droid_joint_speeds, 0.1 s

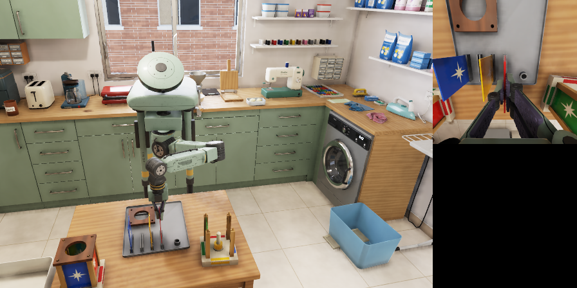R joints -55 102 79 107 -105 -97 -61, 693 -5 910, 0 0 -100, -11 99 0, 2. Torso joints 603. Base. Camera 1821 122 1803, -90 10 -43, 10 99 2

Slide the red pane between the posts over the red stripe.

[0.03, 0.17, -0.16, -0.21, -0.18, -0.23, -0.15, 1.00, 0.000, 0.000, 0.000, 0.00]
